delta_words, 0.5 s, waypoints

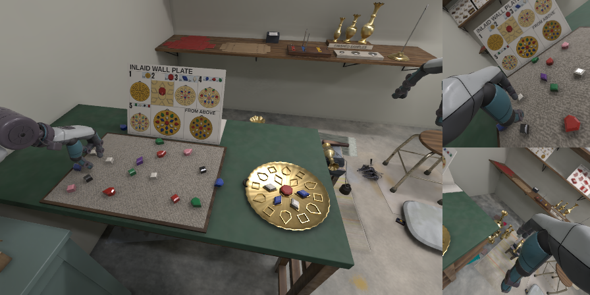R 552 294 501, 0 100 0, -11 0 99, 119, tips 21 -13 152, 30 130 154, 6 130 155. L -438 497 494, 1 100 4, -23 4 -97, 16, tips 22 -33 153, 23 -84 155, 9 -54 93. Base. Camera 1434, 0 67 74, 100 0 0

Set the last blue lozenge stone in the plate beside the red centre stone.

R near 1 tipaway 0t500500500 L left 91 down 20 away 12 ccw 4 open 1t500500500i500500500m500500500 B500500500
